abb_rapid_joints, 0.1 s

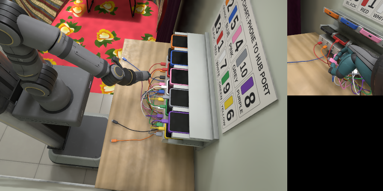R joints -2 1 2 136 85 24 -79, 434 123 144, -1 38 -93, 97 22 8, 3, tips 15 27 90, 15 49 92, 6 37 54. Torso joints 528. Base. Camera 459 -325 832, -1 46 -89, 99 10 4
MoveAbsJ [-1.5,1.4,1.9,135.8,85.4,23.6,-78.8], vmax, fine, tool0;
g_MoveTo 3.2;
Set_thumb [15.0,27.0,90.2];
Set_index [15.2,48.7,91.9];
Set_middle [5.6,37.0,54.3];
Set_torso [527.8];
Set_base [0.0,0.0,0.0];

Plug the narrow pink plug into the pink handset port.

MoveAbsJ [-4.6,-2.1,4.9,136.7,91.7,7.7,-68.0], vmax, fine, tool0;
g_MoveTo 0.0;
Set_thumb [16.0,33.0,88.2];
Set_index [16.2,43.7,89.9];
Set_middle [5.5,37.0,54.2];
